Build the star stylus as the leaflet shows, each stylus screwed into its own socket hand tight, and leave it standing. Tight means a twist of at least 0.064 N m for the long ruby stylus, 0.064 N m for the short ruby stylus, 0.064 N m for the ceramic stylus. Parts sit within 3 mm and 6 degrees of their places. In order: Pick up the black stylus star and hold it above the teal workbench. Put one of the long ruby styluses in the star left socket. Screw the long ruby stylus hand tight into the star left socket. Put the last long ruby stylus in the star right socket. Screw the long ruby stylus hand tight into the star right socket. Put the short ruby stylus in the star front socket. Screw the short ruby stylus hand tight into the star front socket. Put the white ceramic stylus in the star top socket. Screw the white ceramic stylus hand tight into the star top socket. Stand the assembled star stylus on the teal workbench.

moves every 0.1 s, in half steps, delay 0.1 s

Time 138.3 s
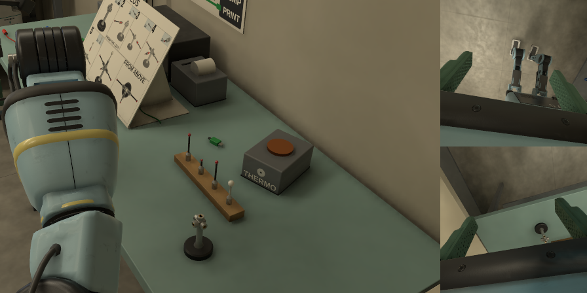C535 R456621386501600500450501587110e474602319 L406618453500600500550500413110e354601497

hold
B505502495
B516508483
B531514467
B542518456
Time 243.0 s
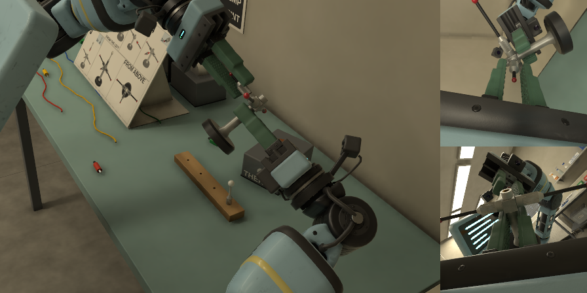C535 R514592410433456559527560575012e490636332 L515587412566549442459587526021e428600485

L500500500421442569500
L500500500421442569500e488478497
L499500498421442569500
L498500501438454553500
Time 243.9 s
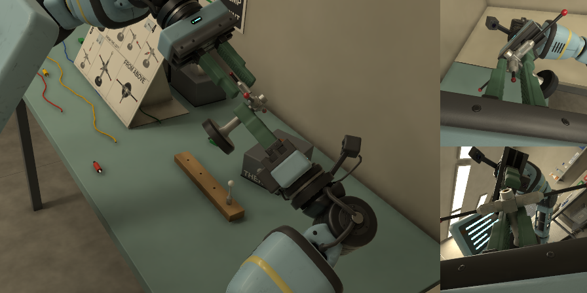C535 R514592410433456559527560575012e490636332 L515587411566548442426524437021e424595485

L500500500567548443500
L500500500578558434500
L500500500578558434500
L500500500581558430500
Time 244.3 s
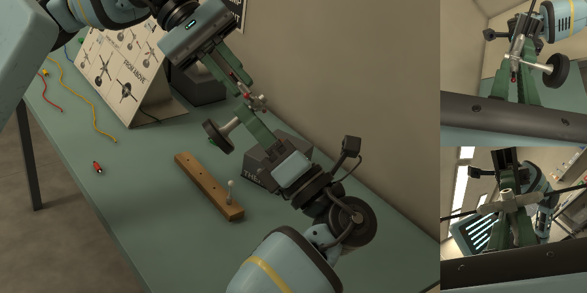C535 R514592410433456559527560575012e490636332 L515587411565549442429566475012e426597485

L499500498579558431500
L499500498579558431500
L500500500579558431500
L500500500579560431500
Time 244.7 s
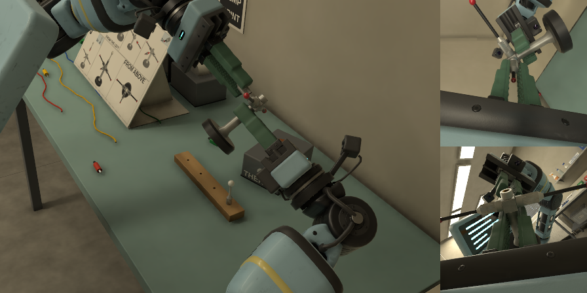C535 R514592410433456559527560575012e490636332 L515587411566548442477586545012e428600485

L500500500579560431500
L500500500579558431500
L500500500579556431500
L500500500579556431500
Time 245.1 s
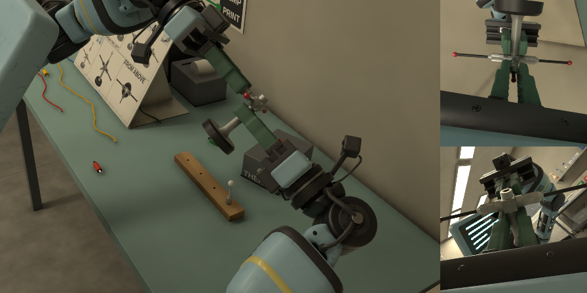C535 R514592410433456559527560575012e490636332 L515587411565548442542541581012e430603485

L500500500580558433500
L500500500580558433500
L501500497579558431500
L499500498577556432500
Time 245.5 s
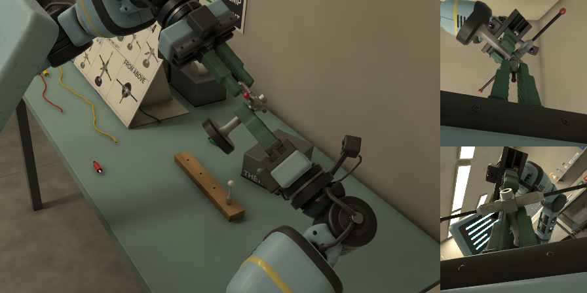C535 R514592410433456559527560575012e490636332 L515587411566549442575465556012e431605484

L500500500576556435500
L500500500575556437500
L502500499576556435500
L502500499576554435500
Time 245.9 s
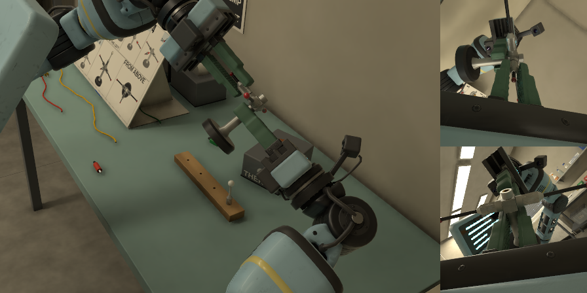C535 R514592410433456559527560575012e490636332 L515587411565549442554416490012e432606484

L500500500575554435500
L500500500576556435500
L500500500576556435500
L499500498576556435500
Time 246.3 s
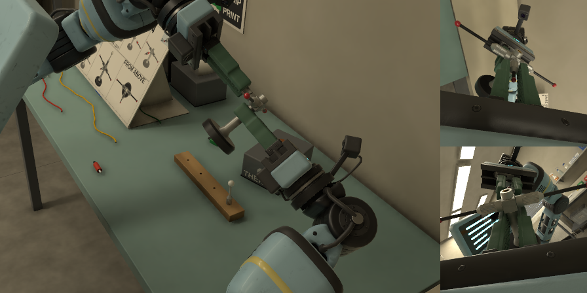C535 R514592410433456559527560575012e490636332 L515587411566548442495426433012e433607483

L499500498575554435500
L500500500541530465509
L500500500483488516500e494494502
L500500500440456552500
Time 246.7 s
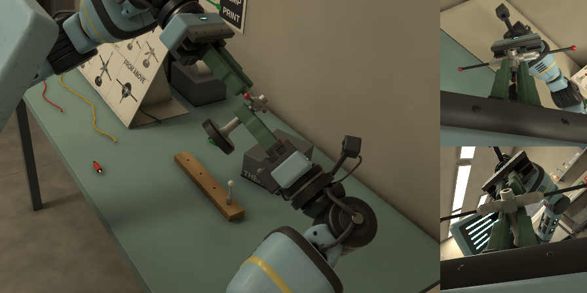C535 R514592410433456559527560575012e490636332 L515587411566548442447474419016e433608483

L500500500425444565500
L500500500424444565500
L500500500425446565500
L500500500424444565500
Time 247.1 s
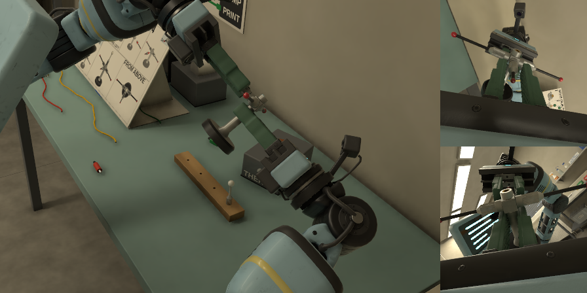C535 R514592410433456559527560575012e490636332 L515587411566548442498424435021e432607483

L500500500424444565500
L498498501425446565500
L500500500425446565500
L500500500424444565500
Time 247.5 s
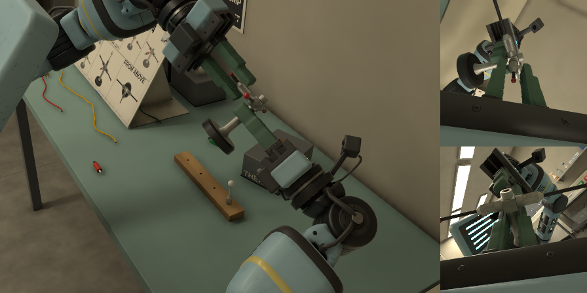C535 R514592410433456559527560575012e490636332 L515587411565549442556417494021e432606483

L500500500422442566500e492490506
L498500501422442566500
L498500501421442569500
L500500500421442569500
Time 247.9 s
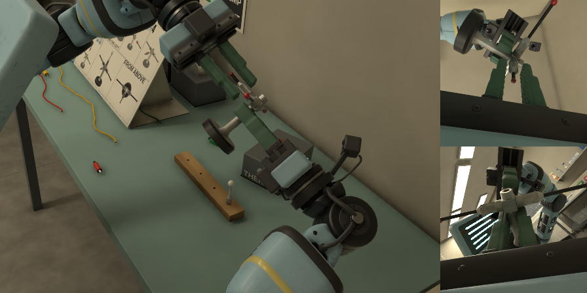C535 R514592410433456559527560575012e490636332 L515587411566548442575468558021e431604484

L502500499421442569500
L500500500421442569500
L498500501421442569500
L498498501421440569500
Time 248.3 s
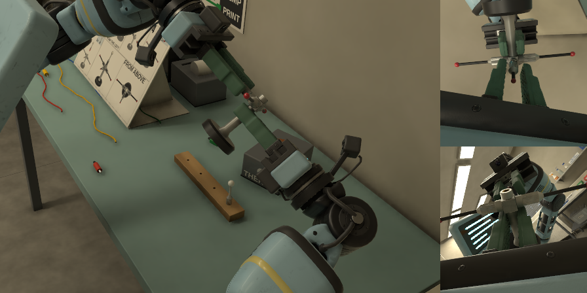C535 R514592410433456559527560575012e490636332 L516587411565549442539544581021e430603484

L500500500421440569500e486486504
L500500500420442567500
L500500500421442569500
L500498500419442570500
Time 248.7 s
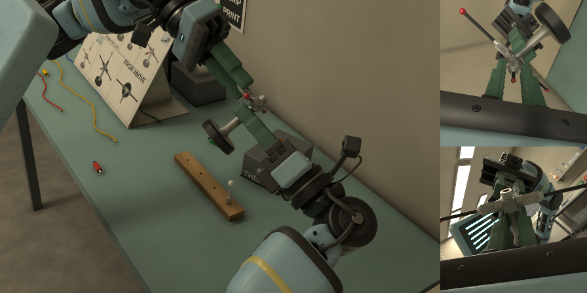C535 R514592410433456559527560575012e490636332 L515587411566548442474587543021e428600485

L499500498421442569500
L498500501423442568500
L498498501421442569500
L500500500430450560488
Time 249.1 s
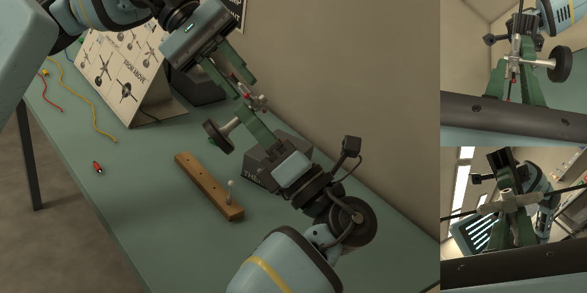C535 R514592410433456559527560575012e490636332 L515587411566549442428564473021e426598485

L500500500488490512500
L500500500546532461500
L500500500575554435500
L500500500579558431500
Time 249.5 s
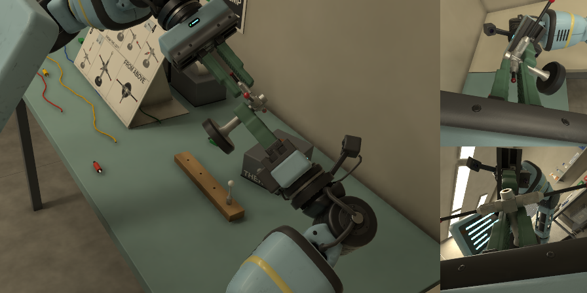C535 R514592410433456559527560575012e490636332 L515587411566549442425552459012e426598485

L500500500579558431500
L500500500579558431500
L500500500580558433500
L500500500580558433500
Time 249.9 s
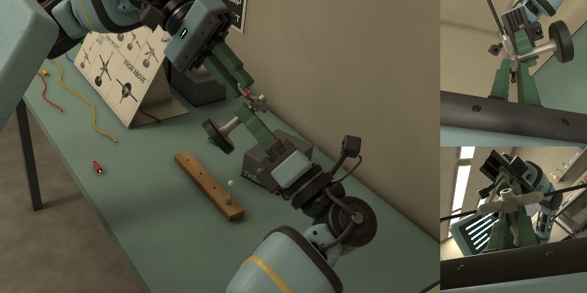C535 R514592410433456559527560575012e490636332 L515587411566548442469587538012e429601485

L500500500577558432500
L500500500577558432500
L500500500579558431500e502502499
L499500498581558430500
